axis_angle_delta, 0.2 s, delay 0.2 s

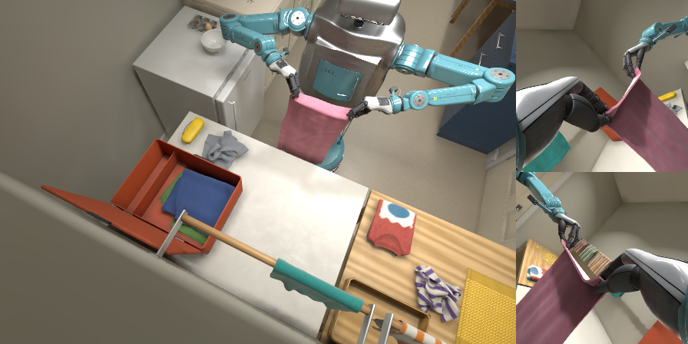R 407 -114 388, 37 56 -74, 42 61 67, 0, tips 14 43 125, 19 56 126, 4 54 127. L 406 113 388, 37 -56 -74, -42 62 -67, 0, tips 15 -38 124, 22 -48 125, 5 -45 125. Base. Camera 1135 64 1278, -38 -17 -91, -43 90 2

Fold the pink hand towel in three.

right position: 0.1 -0.2 0.0; rotation: -0.54 0.07 -0.84 0.3; thumb: 0.5 3.5 -1.6; index: 0.0 -2.3 -1.1; middle: 0.1 -1.3 -0.7
left position: 0.1 0.1 -0.1; rotation: 0.76 0.14 0.64 0.2; thumb: 0.4 -2.7 -1.2; index: -0.3 2.0 -1.0; middle: 0.1 0.9 -0.5
